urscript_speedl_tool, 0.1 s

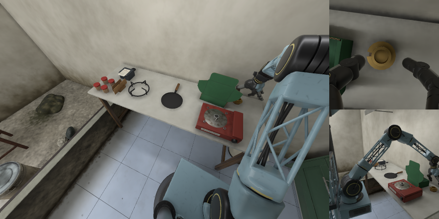R 656 642 651, 13 95 29, 94 -3 -34, 66, tips 0 -46 176, 30 123 159, 0 43 178, -30 123 159. Base. Camera 757, 0 80 60, 100 0 0

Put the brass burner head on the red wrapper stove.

speedl(in_tool([-0.019, -0.007, 0.040, -0.25, -0.23, 0.84]), a=5)
rq_move(145)
set_thumb([0.000, 0.000, 0.000])
set_index([0.000, 0.000, 0.000])
set_middle([0.000, 0.000, 0.000])
set_ring([0.000, 0.000, 0.000])
set_base([0.000, 0.000, 0.00])
